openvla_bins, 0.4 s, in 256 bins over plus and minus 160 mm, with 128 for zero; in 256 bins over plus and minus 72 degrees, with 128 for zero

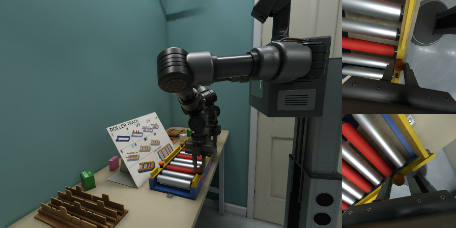R 236 187 987, 5 98 18, 77 -15 62, 40. L 123 238 739, 5 98 18, 89 4 -46, 26. Base. Camera 452, -5 -98 -18

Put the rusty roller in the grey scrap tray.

128 126 128 128 128 128 93 128 127 128 128 128 128 92 128 128 128
